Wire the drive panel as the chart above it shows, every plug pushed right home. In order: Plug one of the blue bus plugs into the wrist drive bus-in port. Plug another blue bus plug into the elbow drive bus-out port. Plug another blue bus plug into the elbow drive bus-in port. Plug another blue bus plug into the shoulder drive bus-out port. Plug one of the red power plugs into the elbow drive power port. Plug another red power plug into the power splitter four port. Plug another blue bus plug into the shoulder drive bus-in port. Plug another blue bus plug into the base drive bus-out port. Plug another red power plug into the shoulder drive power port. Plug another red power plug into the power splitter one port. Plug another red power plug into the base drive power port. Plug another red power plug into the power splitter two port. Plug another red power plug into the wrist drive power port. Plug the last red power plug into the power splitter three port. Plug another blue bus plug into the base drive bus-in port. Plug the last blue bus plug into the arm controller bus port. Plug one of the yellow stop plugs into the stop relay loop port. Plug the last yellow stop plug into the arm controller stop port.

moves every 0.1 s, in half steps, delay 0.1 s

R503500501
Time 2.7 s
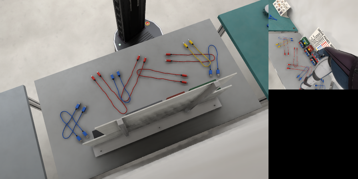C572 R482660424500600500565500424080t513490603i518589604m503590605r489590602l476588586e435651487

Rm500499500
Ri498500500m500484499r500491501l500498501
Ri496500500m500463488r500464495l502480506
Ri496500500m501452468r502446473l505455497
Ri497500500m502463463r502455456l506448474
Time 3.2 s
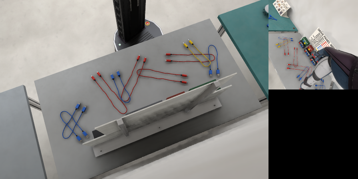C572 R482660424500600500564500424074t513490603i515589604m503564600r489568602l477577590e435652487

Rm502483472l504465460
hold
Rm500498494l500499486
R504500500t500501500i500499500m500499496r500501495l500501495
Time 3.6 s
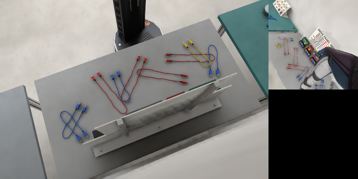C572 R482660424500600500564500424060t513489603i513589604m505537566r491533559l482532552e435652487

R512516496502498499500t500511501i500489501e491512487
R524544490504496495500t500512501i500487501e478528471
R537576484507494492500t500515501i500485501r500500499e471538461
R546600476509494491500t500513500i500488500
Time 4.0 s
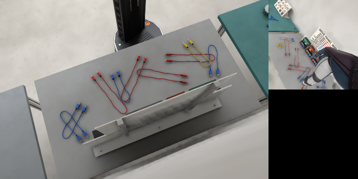C572 R485666423502600502566500425044t513500604i513578605m505536563r491534555l482533550e433654485

R554612475511492490500t500506500i500494500
R559618475510492488500t500506500i500495500
R559620475510492488500t500506500i500495500m500500499e489538447
R557620475512490487500t501517498i501484498m500500498r500500498l501500498e496536444
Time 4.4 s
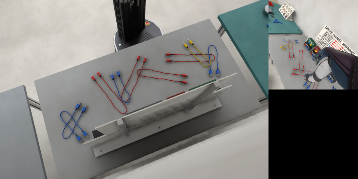C572 R496691417510599510570500429029t513510605i513567605m505536563r491534555l482533550e428663473

R555616476512490487500t500505500i500494500m500500499r501500500l501500500
R553612475512490487500t500497500i499504500r500500501
R545596477514490488500m500500501r500500501l500500501
R534574483516488487500
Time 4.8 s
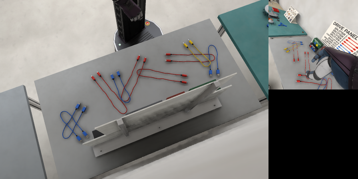C572 R506712413517597520575500434024t513514604i513565605m505536562r492534556l482533550e429671460

R521546489512490489500
hold
hold
hold
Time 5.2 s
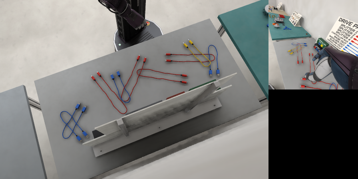C572 R509718411521594526578500438027t513511604i512567605m505536562r492534556l482533550e429677455

hold
hold
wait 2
R504498500
hold
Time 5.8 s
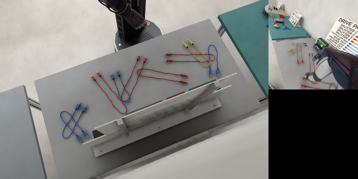C572 R509718411521594526578500437027t513511604i512567605m505536562r492534556l482533550e429677455

hold
hold
hold
B500497500
B499492500
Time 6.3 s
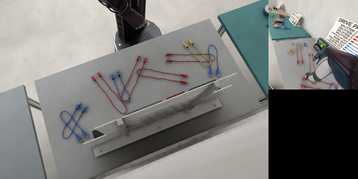C572 R509718411521594526578500437027t513511604i512567605m505536562r492534556l482533550e429677455

B499486500
B499481500
B498476501
B497471501
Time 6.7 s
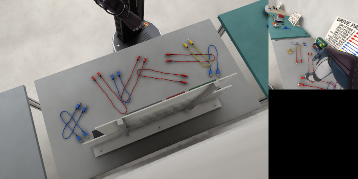C572 R505718408521594526578500437027t513511604i512567605m505536562r492534556l482533550e424677451

B497465501
B497461500
B497458500
B497453501
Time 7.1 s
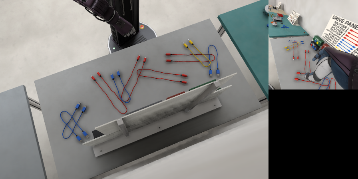C572 R491718398521594526578500438027t513511604i512567605m505536562r492534556l482533550e409677440

B497450501
B496447501
B496445501
B495442501
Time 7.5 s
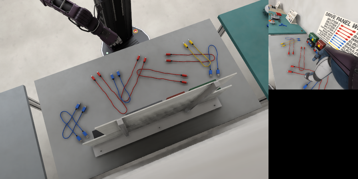C572 R476718387521594526578500438027t513511604i512567605m505536562r492534556l482533550e396677430

B495442501
B495439501
B496439501
R503500501 B496438501
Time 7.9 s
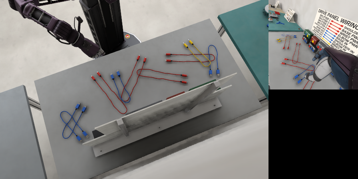C572 R456718372521594526579500438027t513511604i512567605m505536562r492534556l482533550e375677415

B495439501
B495440501
B495441501
B496443501
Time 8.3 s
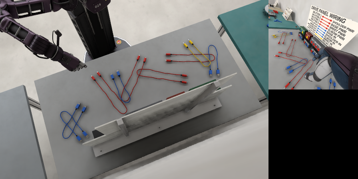C572 R432718354521594526579500438027t513511604i512567605m505536562r492534556l482533550e349677395

B496445501
B496449501
B496451501
B497455501
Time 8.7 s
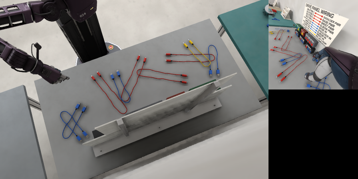C572 R413718340520594526579500439027t513511604i512567605m505536562r492534556l482533550e331677381

B497459501
B497463500
B498467500
B498472500
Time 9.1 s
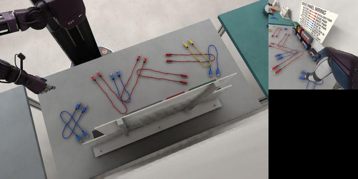C572 R400718330520594526579500439027t513511604i512567605m505536562r492534556l482533550e318677371

B498477501
B498482501
B499487500
B500493500
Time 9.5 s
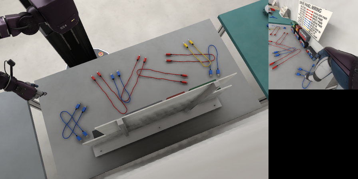C572 R392718324520594526579500439027t513511604i512567605m505536562r492534556l482533550e311677366

hold
hold
hold
hold
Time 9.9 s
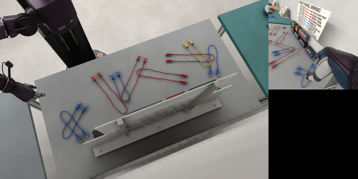C572 R392718324520594526579500439027t513511604i512567605m505536562r492534556l482533550e311677366

hold
R512524496508496494500
R525552492515490490500
R538586483519488488500
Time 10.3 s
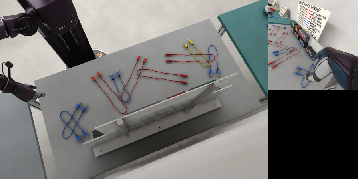C572 R393721324522593529580500440027t513511604i512567605m505536562r492534556l482533550e311682362

R547608478517490489500
R553618480513492491500
R554620483512492492500
R554622483512492492500
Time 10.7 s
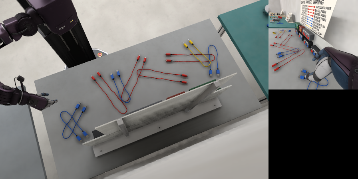C572 R400738320526588540584500446027t513511604i512567605m505536562r492534556l482533550e315696352

R552624483512492494500
R550624484511494495500
R547624487511494495500
R542618490510494493500
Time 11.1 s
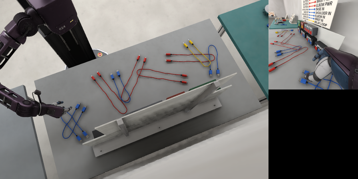C572 R412766316528582550587500451027t513511604i512567605m505536562r492534556l482533550e328727344

R537610493508494494500
R526592498505496497500
R515570503
R506538504
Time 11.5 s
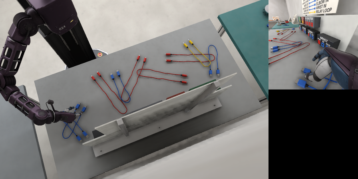C572 R418784315529578556589500454027t513511604i512567605m505536562r492534556l482533550e336739344

R502514504
hold
hold
R501498502500500500500
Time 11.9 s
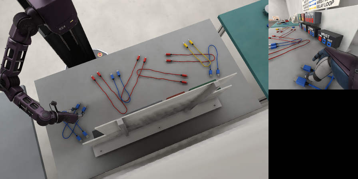C572 R418790315529578556589500454027t513511604i512567605m505536562r492534556l482533550e338742345

R505504504t500506500i500495500
R512514510500498500500
R517522516500496500500i500495500
R519528515500496500500t500504500i500495500
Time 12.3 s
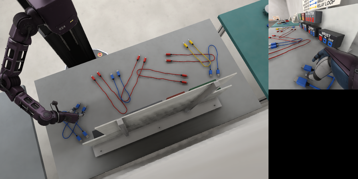C572 R420791316528578556589500455021t513516604i512563605m505536562r492534556l482533550e339743345

R515530512t500504500
R512528510500498500500i500496500
R505522506t500504500i500496500
R502514504t500504500i500495500
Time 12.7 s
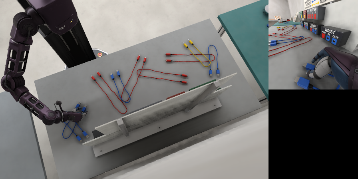C572 R422797318527577557590500457015t513520605i513559605m505536562r492534556l482533550e342747345

Rt499504500
R501502502t499504500i500495500
Rt499504500i500495500
Rt499505500i500495500
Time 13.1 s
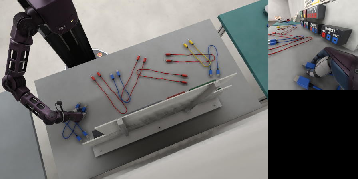C572 R422798318527577557590500457008t513524605i513553605m505536562r492534556l482533550e343748346

Rt499505500i500495500
Ri501494500
Rt500509497i502491497m500500499r500500499
Rt501517493i503483493m500500498r500500497l500500498
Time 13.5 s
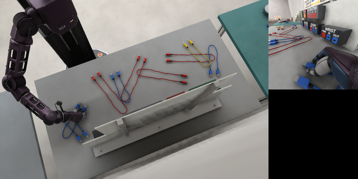C572 R422798318527578557590500457005t514526605i513551606m505536562r492534555l482533550e343748346

Rt502525489i504477488m500500497
Ri504479490l501500498
Ri504478490m500500497r500500498l501501498
Rt501522492i504480491m500500497r500500498
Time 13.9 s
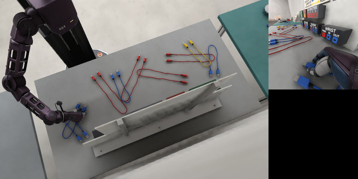C572 R422798318527577557590500457003t514527604i513550605m505536560r492534553l482533548e343748346

R501498502t502525489i505477489r500500498l500500498
R500480500t502526488i505476488m500500497r500500498l500500498
R500454496500502500500t502525489i505477489r500500498
R501432479499518498500t501517494i503484494m500500497r500500498l500500498
